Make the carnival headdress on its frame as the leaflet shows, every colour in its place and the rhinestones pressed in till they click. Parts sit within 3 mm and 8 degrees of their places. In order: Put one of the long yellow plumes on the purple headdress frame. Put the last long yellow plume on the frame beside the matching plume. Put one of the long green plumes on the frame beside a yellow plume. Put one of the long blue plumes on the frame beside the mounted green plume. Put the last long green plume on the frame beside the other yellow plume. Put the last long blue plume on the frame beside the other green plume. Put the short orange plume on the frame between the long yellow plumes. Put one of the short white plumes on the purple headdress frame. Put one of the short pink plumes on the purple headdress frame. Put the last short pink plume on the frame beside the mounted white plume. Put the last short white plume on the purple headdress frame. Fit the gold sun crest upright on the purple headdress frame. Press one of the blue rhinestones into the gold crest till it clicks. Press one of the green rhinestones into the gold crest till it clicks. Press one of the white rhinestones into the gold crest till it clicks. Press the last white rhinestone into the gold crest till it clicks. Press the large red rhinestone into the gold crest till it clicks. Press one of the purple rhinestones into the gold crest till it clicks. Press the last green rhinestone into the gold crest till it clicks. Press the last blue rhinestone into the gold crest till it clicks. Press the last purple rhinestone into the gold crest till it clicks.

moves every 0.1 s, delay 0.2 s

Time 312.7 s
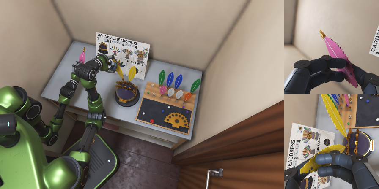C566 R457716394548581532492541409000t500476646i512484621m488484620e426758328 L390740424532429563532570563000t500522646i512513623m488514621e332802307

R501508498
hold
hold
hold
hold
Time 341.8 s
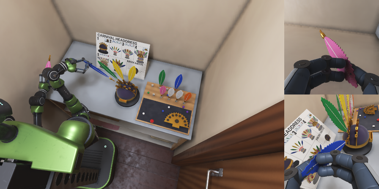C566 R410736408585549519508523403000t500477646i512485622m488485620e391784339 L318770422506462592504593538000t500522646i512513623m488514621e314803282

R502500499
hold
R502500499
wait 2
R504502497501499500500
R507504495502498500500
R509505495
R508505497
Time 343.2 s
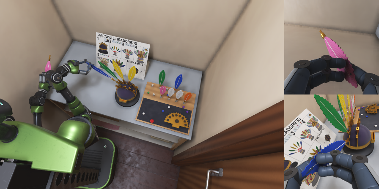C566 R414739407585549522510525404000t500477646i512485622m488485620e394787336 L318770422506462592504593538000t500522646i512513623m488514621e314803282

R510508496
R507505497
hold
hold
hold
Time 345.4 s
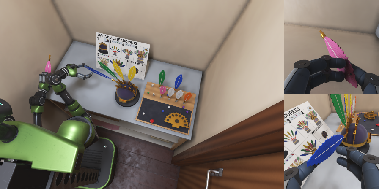C566 R409751403589542517516505401022t500479646i512518646m488518646e396792329 L317770422506462592504593538000t500522646i512513623m488514621e314803282

R530509460488501490500
R526507470490501492500t500507498
R518504482494501495500t500509498
R510502491t500511498
Rt500512497
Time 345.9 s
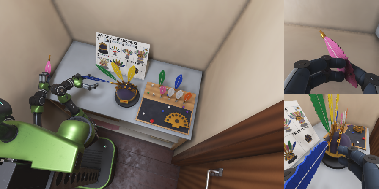C566 R419755388594532511516487402030t500472647i512519646m488519646e404799318 L317770422506462592504593538000t500522646i512513623m488514621e314803282

Rt500512497
hold
Rt500508498
hold
R502498499 L501497499
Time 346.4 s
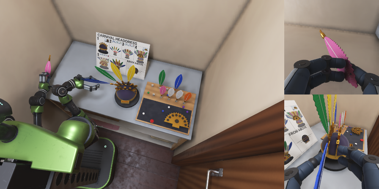C566 R420755387594531510515486402023t500479645i512519646m488519646e404799317 L317770422506462592504593538000t500522646i512513623m488514621e314803282

R501495499e500494501 L501494499e500495501
R501490499t500505499e500489501 L501489499e500490500
R501485499t500503499e500484501 L501485499e500484500
R500480499t500501500e500480501 L500481499e500481500
R500476499e500477501 L500476499e500477500
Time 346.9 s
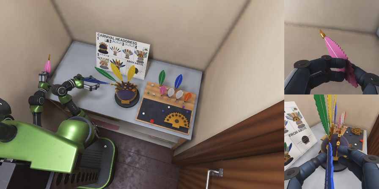C566 R421752387594531510515486402019t500484644i512519646m488519646e404796317 L318767422506462592503592538000t500522646i512513623m488514621e314800282

R500472499t500499500e499474501 L500472499e500475501
R501469499t500497501e498473503 L501468499e500474502
R501468499t500496501e498472504 L501468499e500475502
R501471499e499473502 L501471499e500475502
R500474499t500498500e500475500 L500474499e500475500
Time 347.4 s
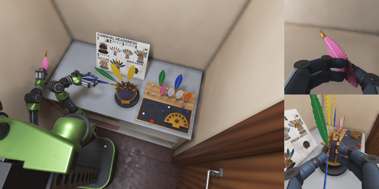C566 R421740387594532510515486402021t500481645i512519646m488519646e403785318 L318755422506462592504592538000t500522646i512513623m488514621e314790283

R500475499m500501500e500475500 L500474499e500475500
R500474499t500499500e500475500 L500474499e500475500
R501475499e501475499 L501474499e500475500
R501474499e500475500 L501474499e500475500
R501475499e501475499 L501475499e500475500
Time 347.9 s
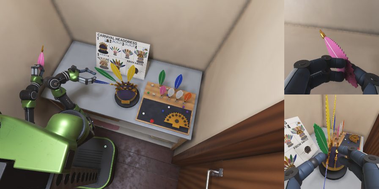C566 R420729387594532510515486402024t500479645i512519646m488520646e403773318 L318743422506462592503593538000t500522646i512513623m488514621e314778283

R500473499e500475500 L500474499e500475500
R500474498e500475500 L500474499e500474500
R500473498e500474500 L500473498e500475500
R501474499e500475500 L501473498e500475500
R501475499e500475500 L501474499e500475500
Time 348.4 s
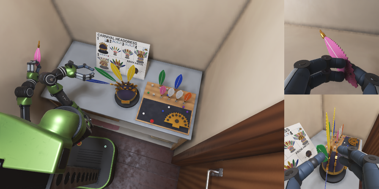C566 R420717387594532510515486402024t500479645i512519646m488520646e403762318 L317732422506462592503593538000t500522646i512513623m488514621e314767283

R501476499e501475499 L501475499e500475500
R501474499e500475500 L500474499e500475501
R501474499e500475500 L500474499e500475500
R500473499e500475500 L500473499e500475501
R500475498e501475499 L501475499e500474500
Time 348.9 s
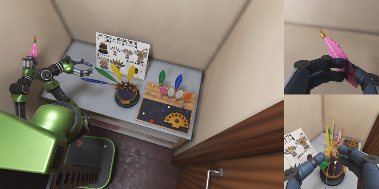C566 R421706387594532510515486402024t500479645i512519646m488520646e403751318 L318721422506462592503593538000t500522646i512513623m488514621e314756283

R500475498e501475499 L501474499e500474500
R501475499e501475499 L501474498e500474500
R501474499e500475500 L501474498e500474500
R501473499e500474501 L500473499e500475501
R501474499e500475500 L500474499e500475501
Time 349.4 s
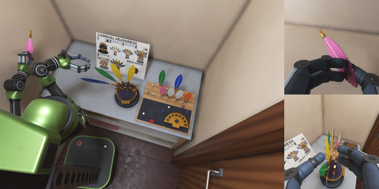C566 R421695387594532510515486402024t500479645i512519646m488520646e403740318 L318710422506462592503593538000t500522646i512513623m488514621e314744283

R500475499e500475500 L500474499e500475501
R500475498e500475500 L501474499e500475500
R500474498e500475500 L501474499e500475500
R501474498e501475499 L501475498e500475500
R501476499e501475499 L501476498e500475500
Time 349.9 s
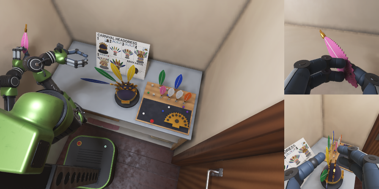C566 R420685387594532510515486402024t500479645i512519646m488520646e403731318 L318699422506462592503593538000t500522646i512513623m488514621e314736283

R501478499e502476498 L501478498e500475499
R501482499e503478496 L501481499e500476499
R501486499e502483497 L500486499e500481499
R501491498e501490498 L500490499e500489500
hold
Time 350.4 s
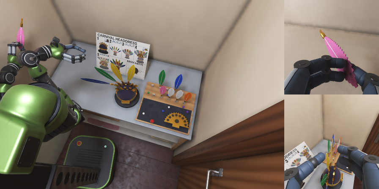C566 R421675387594532510515486402024t500479645i512519646m488520646e404718317 L318690422506462592503593538000t500522646i512513623m488514621e314723282

hold
hold
R508507499500501503500
R517517498499502507500
R532534493498503512500
R543548488498504515500
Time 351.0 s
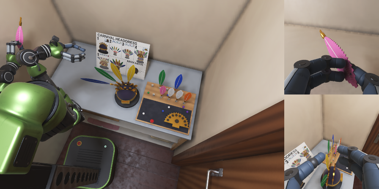C566 R422675387594533509515486402024t500479645i512519646m488520646e406718316 L317689422506462592504593538000t500522646i512513623m488514621e315722283

R549558483498505515500
R551561480498505515500
R550562478497505514500 L501499498
R548562477497505514500
R547563478498505513500
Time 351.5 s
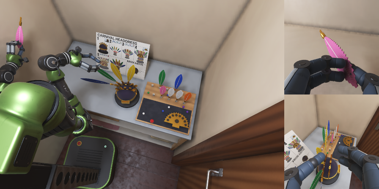C566 R441698382585553502511486402024t500479645i512519646m488520646e420723300 L318688422506462592503592538000t500522646i512513623m488514621e315722282

R547563479499506513500
R548563481500506513500
R548564483500505513500
R549565486501505514500
R549565489502505514500
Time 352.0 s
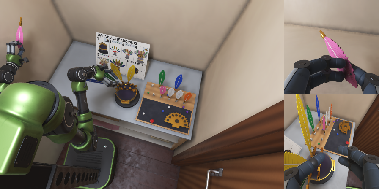C566 R460724374574567494506484401024t500479645i512519646m488520646e424723283 L318688422506462592503592538000t500522646i512513623m488514621e315722282

R547562494503505515500
R545559499504504515500
R543555505504503515500
R542552510504503516500
R541550517503503518500
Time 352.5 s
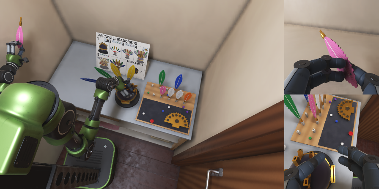C566 R480753369556582490501488401024t500479645i512519646m488520646e420723278 L318688422506462592503592538000t500522646i512513623m488514621e314722283

R540549523503503521500
R539547531502503523500
R537543536502503524500
R531535538501503523500
R523528535500503520500
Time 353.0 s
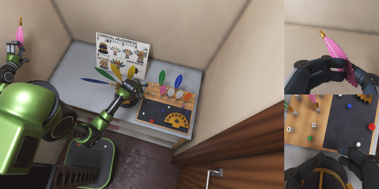C566 R498777378529595492499492400024t500479645i512519646m488520646e429723296 L318688422506462592503593538000t500522646i512513623m488514621e314722283

R515520527500502515500
R509515519500501510500
R503515509
R500517503
R499514499
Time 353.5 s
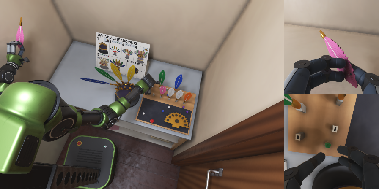C566 R508790393500600491497491400024t500479645i512519646m488520646e450715318 L318688422506462592503593538000t500522646i512513623m488514621e314722282

hold
hold
hold
hold
hold
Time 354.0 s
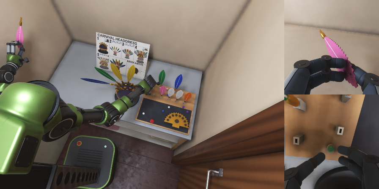C566 R508795393500600491497491400024t500479645i512519646m488520646e451715319 L318688422506462592503593538000t500522646i512513623m488514621e314722282

R498499500
R497499500
hold
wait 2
R500504499500501500500t500504500i500496500m500497500
R500510498m500496500
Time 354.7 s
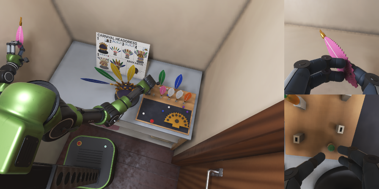C566 R508795393500600491498491400024t500479645i512519646m488520646e451715319 L318688422506462592503593538000t500522646i512513623m488514621e314722282

R500510499t500504500i500496500m500496500
R499506499t500504500i500496500m500496500
R499502499t500504500i500496500m500496500
Rt500504500i500496500m500496500
Rt500504500i500496500m500496500
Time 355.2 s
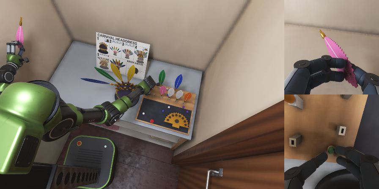C566 R508798393500600491497491400012t500485645i512514646m488515646e452714320 L318688422506462592503593538000t500522646i512513623m488514621e314722282

Rt500504500i500496500m500496500
Rt500504500i500495500m500496500
Rt500505500i500495500m500496500
Rt500499500i500500499m500495500
Rt500499500i500501500m500495500
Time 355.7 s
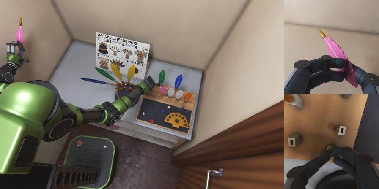C566 R508798393500600491497491400002t500490646i512509647m488509646e452714319 L318688422506462592503593538000t500522646i512513623m488514621e314722282

Rt500503499i500497499m500499500
Rt500507497i500494498m500499498
hold
Rt500505498m500499499
Rt500505498i500493498
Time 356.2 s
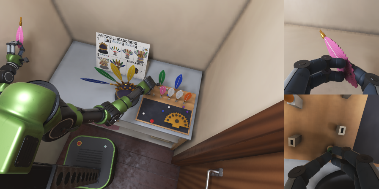C566 R508798393500600491497491400000t500492644i512509647m488505645e452714319 L318688422506462592503593538000t500522646i512513623m488514621e314722282

Rt500506498m500499500
R500498499i500492497m500498499
R500497499t500507497i500491496m500497499
R500495499
R499491500t500508496i500490496m500497499
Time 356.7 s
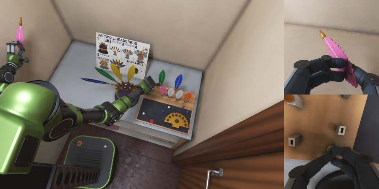C566 R508798393500600491497491400000t500493645i512509647m488504645e452714319 L318688422506462592503592538000t500522646i512513623m488514621e314722282

R499480500
R499471500
R498471499
R497478495500498499500
R492490482499491497500
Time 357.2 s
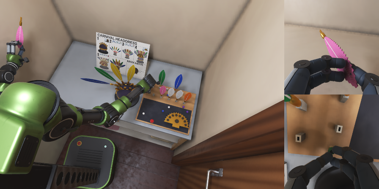C566 R508790393500600492497492400000t500493644i512510648m488503644e450716318 L318688422506462592503592538000t500522646i512513623m488514621e314722282

R489499466498483496500
R491503445498476497500
R496504430499474500500
R503506427500474502500
R507510434501476504500
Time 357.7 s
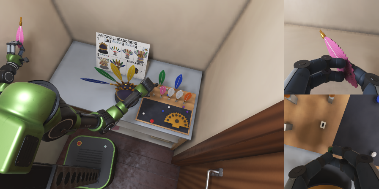C566 R505788376506599490521489403000t500493644i512510648m488503644e442720306 L318688422506462592503592538000t500522646i512513623m488514621e315722282

R509515449500481503500
R507518463500486503500
R504518480
R501517491
R500511498
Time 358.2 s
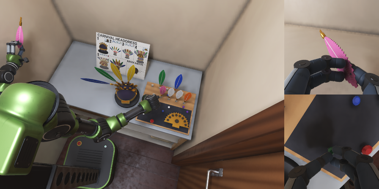C566 R508795355504600493547492412000t500493644i512510648m488503644e441722300 L318688422506462592503593538000t500522646i512513623m488514621e314722283

hold
hold
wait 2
R499498500t500499499i500499498m500507501
R499492499t500482502i500515500m500522503
R499486499t500473501i500522499m500525502
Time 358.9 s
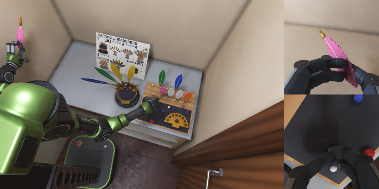C566 R508798355504600493547492412000t500493644i512510647m488503645e442721300 L318688422506462592503593538000t500522646i512513623m488514621e314722282

R499480499t500473501i500525500m500526501
R499477499499499499500
R496479498494493495500
R493484497489486491500
R487485497485477487500
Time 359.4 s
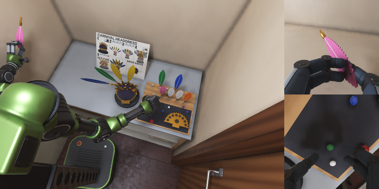C566 R508792355504600492548491413051t500465646i512533647m488533647e441722299 L318688422506462592503592538000t500522646i512513623m488514621e314722282

R483484497483471485500
R480483498484466484500
R479483499485464485500
R478483499486463487500
R478483500487463488500
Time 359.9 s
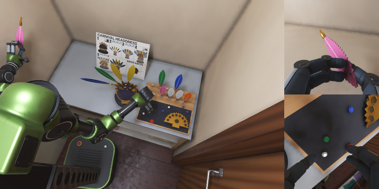C566 R503785354528593478570464438057t500463645i512537647m488536647e434723298 L318688422506462592503593538000t500522646i512513623m488514621e314722282

R478484500488462489500
R478484501489461489500
R477485502489461490500
R477484502489461490500
R476485502489461491500
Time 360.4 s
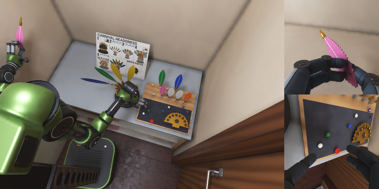C566 R493777354559580488580440499057t500463645i512537647m488536647e424724289 L318688422506462592503593538000t500522646i512513623m488514621e314722282

R476485503489461491500
R476485504489461492500
R476485504488461491500
R476485504488462491500
R476486505487462491500
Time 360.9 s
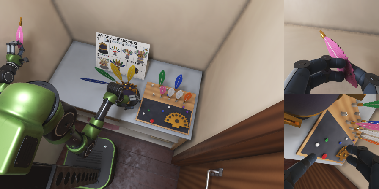C566 R483770357569571515555435552057t500463645i512537647m488536647e419723278 L318688422506462592503592538000t500522646i512513623m488514621e314722283

R476485506486462490500
R475485506485463490500
R475485507484463489500
R474486507483464489500
R474486508482465488500
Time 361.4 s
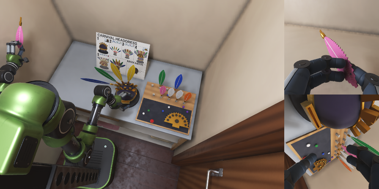C566 R472763360563567540505446584057t500463645i512537647m488536647e420721268 L318688422506462592503592538000t500522646i512513623m488514621e314722283

R474486508480466487500
R473486508479466486500
R473486509479467486500
R472487509478468485500
R472487510477469485500
